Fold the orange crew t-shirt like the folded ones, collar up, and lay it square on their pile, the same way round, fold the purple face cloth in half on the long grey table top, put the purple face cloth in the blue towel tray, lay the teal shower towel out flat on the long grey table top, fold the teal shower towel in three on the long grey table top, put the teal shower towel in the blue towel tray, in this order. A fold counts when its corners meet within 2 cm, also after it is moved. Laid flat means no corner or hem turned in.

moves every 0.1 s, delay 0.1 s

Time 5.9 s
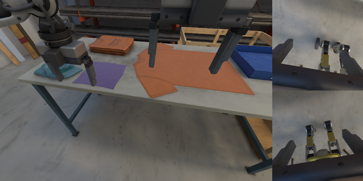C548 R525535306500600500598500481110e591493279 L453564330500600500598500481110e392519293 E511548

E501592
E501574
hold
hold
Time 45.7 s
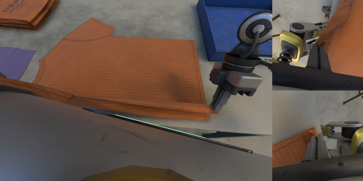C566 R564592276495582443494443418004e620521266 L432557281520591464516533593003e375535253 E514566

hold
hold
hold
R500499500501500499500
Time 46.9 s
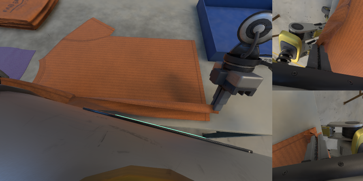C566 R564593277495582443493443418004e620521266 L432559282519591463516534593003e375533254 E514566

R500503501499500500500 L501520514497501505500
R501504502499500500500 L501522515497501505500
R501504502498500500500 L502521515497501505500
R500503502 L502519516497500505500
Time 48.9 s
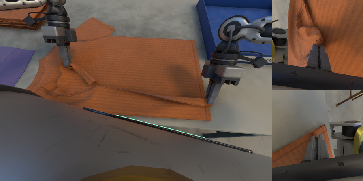C566 R565599284495574433493433426004e613527275 L436598323495576436507565576003e396534305 E514566

R501502504499500501500 L501505512
L501502506
hold
hold
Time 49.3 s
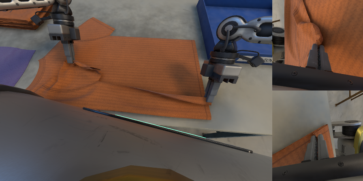C566 R565600285494574433494432427004e613528275 L437600326495576435507565576003e398535308 E514566

hold
L500500500499500500500
hold
hold
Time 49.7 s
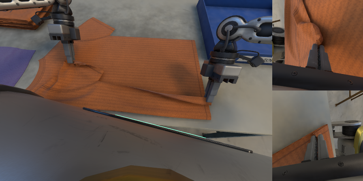C566 R565600285494574433494432427004e613528275 L437600326495575434507566575003e398535308 E514566

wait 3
R500500500499500500532 L500500500500500501533
hold
R500500500500500500500 L500500500500500500500
hold
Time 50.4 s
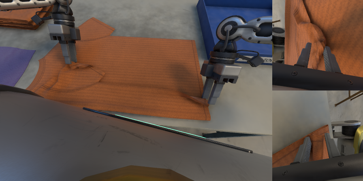C566 R565600285494573432494432427036e613528276 L437600326494575434506566575036e398535308 E514566

hold
hold
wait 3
R500499507502500499500 L500498507502500500500
R500497515504500499500 L501497515503500500500
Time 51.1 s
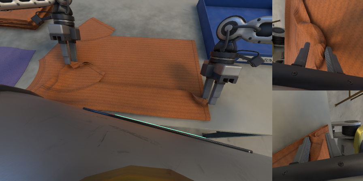C566 R565600286494574433494432427036e613528276 L437600327495576435506565575036e399535308 E514566

R501495522505500500500e494492506 L502495521505500499500
R502494525506500500500 L502493525507500499500
R502492526509500499500 L503491526509500499500
R502491527511500499500 L503491525510500500500
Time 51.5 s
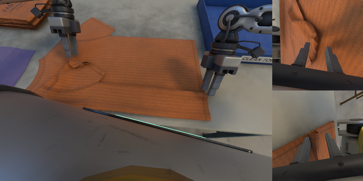C566 R565597296495579439493439421036e610524278 L438597336496581442507558581036e401533311 E514566

R502490527512500499500 L502490524511500500500
R501488527512500499500 L502488523511500499500e502489503
R501487526512499499500 L502487522511500499500
R502487524511499499500 L503487521510500499500
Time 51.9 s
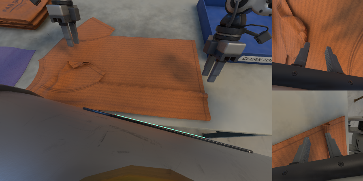C566 R566592308496589455492455411036e610520278 L439592347496590456507544589036e402530312 E514566

R502489519509500499500 L502490516508500499500
R501492513506500500500 L502492511506500500500
R500496506503500500500 L500496505503500500500
R500499502 L500499501
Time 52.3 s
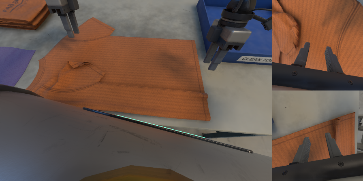C566 R567588315497594465493465406036e610518278 L440588353497594466508534594036e402528312 E514566

hold
hold
R500501492504500500508 L500501490503500500508
R499502483507500499500 L500502480507500500500
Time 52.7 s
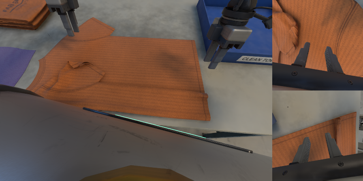C566 R567588314498595468493468406044e611517276 L439588352497595468508532594044e400528310 E514566

R500502477510501499500 L499502473510500499500
R500504475512501499500 L499503470512500499500
R500506476513500499500e517496474 L500505470513500499500
R500507477512500499500e515498476 L500506472513500499500
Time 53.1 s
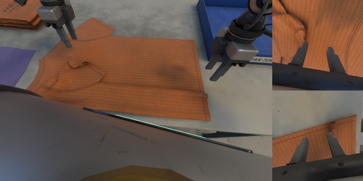C566 R567590304499599485491485401044e619516266 L439590339498599485508515599044e389528297 E514566

R499508480512500499500e513501478 L500508475512500499500
R499510482513500499500 L500510478512500499500
R500511484513500499500 L499511481512500499500
R499512486511500499500 L499511484511500499500
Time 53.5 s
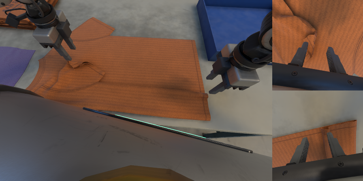C566 R566594295501600505491505401044e624517256 L439594329500600505508495600044e381530285 E514566

R499516487507500500500 L500516486507500499500
R499519488503500500500 L499521487503500499500
R499519491 L499520491
R499515495 L499515495
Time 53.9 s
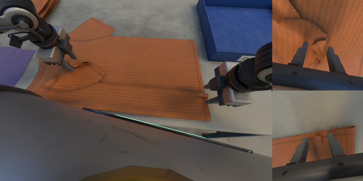C566 R566602290501599512491512401044e626522254 L439602324501599512508488599044e379531279 E514566

R500508497 L500509498
hold
hold
hold
hold
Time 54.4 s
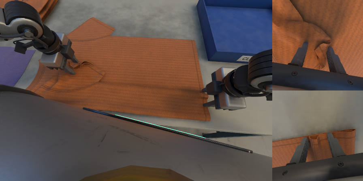C566 R566604289501599512491512401044e626523254 L439604323501599512508488599044e379531279 E514566

R501500504 L501500505
R501500508 L501500510
R501501511 L501500515
R501501513 L501499518
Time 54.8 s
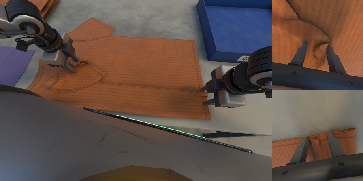C566 R566604292501599512491512401044e625523255 L439604327501599512508488599044e380531282 E514566

R501500515e496497508 L502500519
R501500515e495495509 L502500519
R501500515 L501500519
R502500515 L501500518
